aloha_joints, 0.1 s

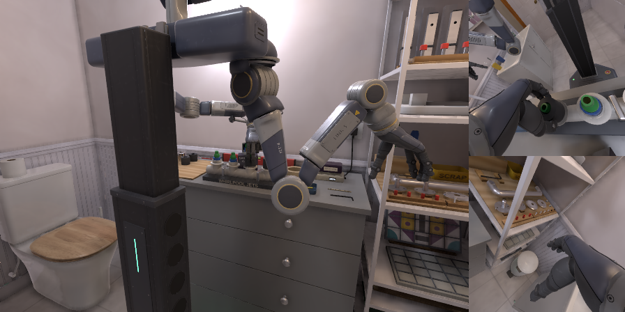R joints 103 29 -30 119 22 -105 1, 209 -566 188, 0 1 -100, 50 -87 -1, 96, tips 15 -12 123, 21 106 124, 4 106 125, -13 107 122, -28 104 102. L joints 4 76 -85 55 111 -93 -101, 434 -39 122, 0 0 -100, 89 46 0, 46, tips 14 -15 124, 24 -76 126, 6 -76 126, -11 -43 56, -22 -42 51. Torso joints 681. Base. Camera -524 -485 388, 85 47 -24, 48 -88 -1
[0.066, 1.319, -1.476, 0.967, 1.944, -1.630, -1.771, 0.48, 0.014, -0.015, 0.124, 0.024, -0.076, 0.126, 0.006, -0.076, 0.126, -0.011, -0.043, 0.056, -0.022, -0.042, 0.051, 1.799, 0.500, -0.518, 2.069, 0.380, -1.834, 0.020, 1.00, 0.015, -0.012, 0.123, 0.021, 0.106, 0.124, 0.004, 0.106, 0.125, -0.013, 0.107, 0.122, -0.028, 0.104, 0.102, 0.681, 0.000, 0.000, 0.000]

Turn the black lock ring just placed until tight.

[0.066, 1.320, -1.475, 0.962, 1.942, -1.631, -1.764, 0.51, 0.014, -0.013, 0.124, 0.024, -0.078, 0.126, 0.006, -0.078, 0.126, -0.010, -0.042, 0.056, -0.022, -0.042, 0.051, 1.798, 0.500, -0.519, 2.068, 0.379, -1.833, 0.021, 1.00, 0.015, -0.012, 0.123, 0.021, 0.106, 0.124, 0.004, 0.106, 0.125, -0.013, 0.107, 0.122, -0.028, 0.104, 0.102, 0.681, 0.000, 0.000, 0.000]
